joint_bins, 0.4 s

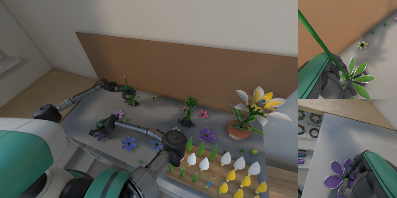R joints 81 35 -89 115 65 -46 34, 393 85 3, -25 18 -95, 58 81 1, 3, tips 18 32 106, 18 58 108, 6 44 72, -10 40 64, -21 40 57. L joints 88 16 -78 61 84 -50 13, 661 -46 50, -17 -27 -95, -85 53 0, 3, tips 18 -33 106, 19 -58 108, 6 -45 62, -10 -43 56, -22 -41 51. Torso joints 173. Base. Camera 101 -352 761, 61 20 -76, 19 -98 -10

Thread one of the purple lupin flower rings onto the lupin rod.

128 128 128 128 128 128 128 0 128 128 128 128 128 128 128 128 124 128 128 125 128 129 125 128 128 128 128 128 128 128 0 128 128 128 128 128 128 128 128 128 128 128 128 128 128 128 128 128 128 128
